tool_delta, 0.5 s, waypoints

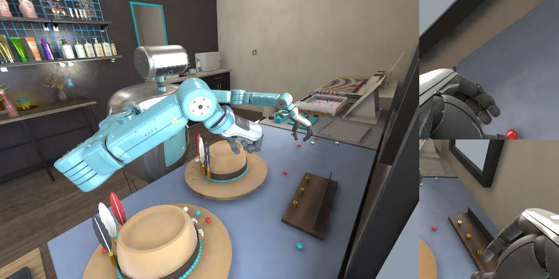R 79 257 453, 2 91 42, 100 0 -6, 9, tips 16 30 124, 16 64 125, 7 44 74. L 465 466 918, 1 100 -1, -92 1 39, 25, tips 15 -27 125, 24 -67 125, 7 -67 125. Base. Camera 1320, -3 44 90, 100 6 0

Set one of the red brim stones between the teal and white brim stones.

R500500500500500500501t500501500i500500500m500500500 L500502538499499500499t500500500i500500500m499500500 B500500500
